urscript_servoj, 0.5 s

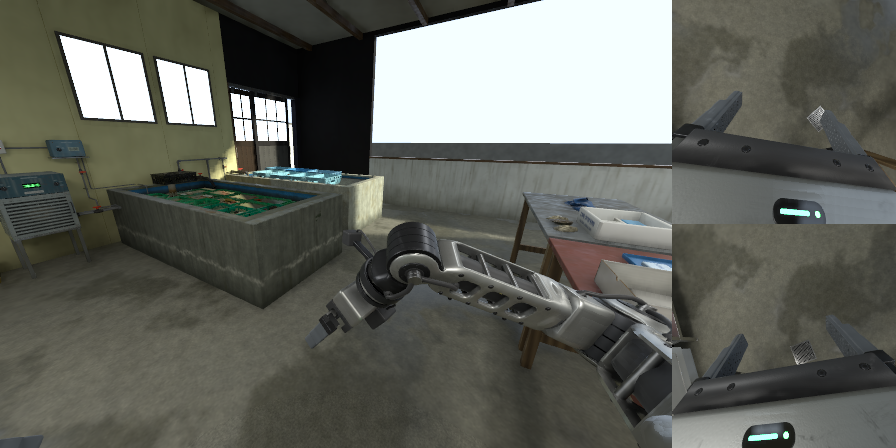R joints 54 63 -41 131 -114 83 38, 439 -216 180, 55 20 -81, 34 -94 0, 110. L joints 49 60 -35 131 -116 87 36, 440 216 180, 55 -20 -81, -34 -94 0, 110. Torso joints 362. Base. Head -28 18. Camera 122 -43 479, 84 -45 -31, -47 -88 0
servoj([0.9418, 1.1043, -0.7197, 2.2869, -1.9966, 1.4568, 0.6569]) # right
rq_move(0) # right
servoj([0.8610, 1.0478, -0.6131, 2.2832, -2.0200, 1.5216, 0.6297]) # left
rq_move(0) # left
set_torso([0.362])
set_base([0.000, 0.000, 0.0000])
set_head([-0.4889, 0.3205])

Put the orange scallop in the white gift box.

servoj([0.9388, 1.1070, -0.7194, 2.2845, -1.9959, 1.4531, 0.6532]) # right
servoj([0.8637, 1.0422, -0.6164, 2.2807, -2.0231, 1.5240, 0.6308]) # left
set_base([0.111, -0.007, -0.1297])
